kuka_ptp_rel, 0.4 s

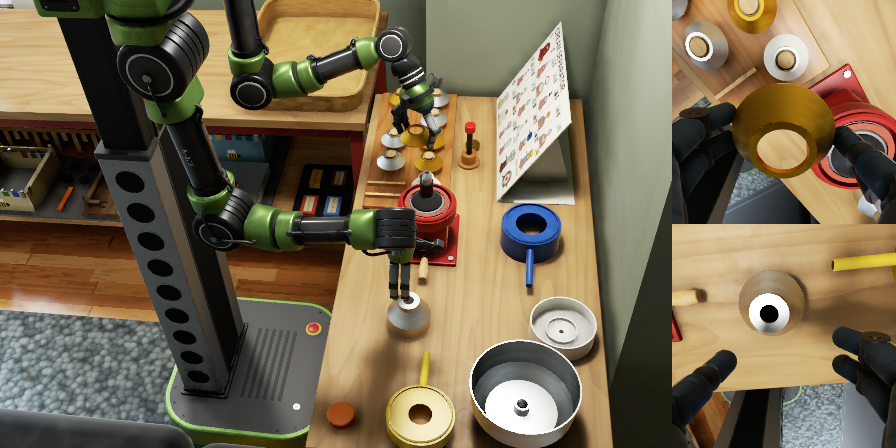R joints 6 0 103 41 -103 93, 473 -188 912, 0 0 -100, 0 -100 0, 71, tips 0 -45 145, 12 44 146, -12 44 146. L joints 6 -7 120 27 -83 138, 468 211 967, -2 2 -100, 77 -64 -2, 70, tips 0 44 146, 12 -43 147, -12 -43 147. Torso joints 735. Base. Camera 614 -1252 2190, -17 68 -72, 98 16 -9

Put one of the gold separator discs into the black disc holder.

R: PTP_REL {A1 -0.01, A2 -0.04, A3 0.07, A4 0.00, A5 -0.01, A6 0.01}
R: GRIP(71.8)
L: PTP_REL {A1 -14.63, A2 5.43, A3 -3.63, A4 -8.24, A5 3.12, A6 13.25}
L: GRIP(55.4)
